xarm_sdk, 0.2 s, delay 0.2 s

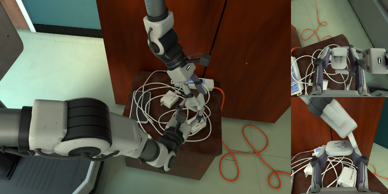R 649 146 559, 42 91 0, 91 -42 -1, 53. L 657 144 622, 61 -28 -74, -42 -91 0, 44. Camera 549 -304 1176, -9 60 -79, 99 15 0
right.set_servo_cartesian([648.6, 145.6, 558.7, -114.8, -89.5, 0.2])
right.set_gripper_position(467)
left.set_servo_cartesian([656.6, 144.2, 621.9, 179.9, -42.4, -24.7])
left.set_gripper_position(387)

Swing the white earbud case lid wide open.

right.set_servo_cartesian([647.4, 146.1, 557.9, -119.8, -89.4, 5.4])
right.set_gripper_position(385)
left.set_servo_cartesian([678.5, 133.8, 625.1, 179.9, -43.5, -25.1])
left.set_gripper_position(305)
